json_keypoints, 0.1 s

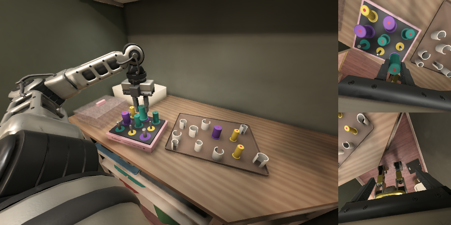R 317 -126 270, 0 0 -100, 0 -100 0, 110. L 316 427 180, 0 0 -100, 58 -81 0, 29. Base. Head 44 34. Camera 104 62 435, 60 58 -56, 70 -72 0
{"right": {"points": [317.4, -126.0, 390.1, 317.3, -60.9, 270.2, 317.2, -190.9, 270.0]}, "left": {"points": [315.2, 427.5, 299.8, 330.1, 407.1, 179.9, 301.3, 447.2, 179.7]}, "base": [0.0, 0.0, 0.000], "head": [0.771, 0.591]}

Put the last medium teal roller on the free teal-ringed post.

{"right": {"points": [317.3, -125.9, 390.1, 317.3, -60.9, 270.1, 317.3, -190.9, 270.1]}, "left": {"points": [286.5, 469.2, 302.1, 300.3, 450.1, 182.1, 272.9, 488.2, 182.1]}}
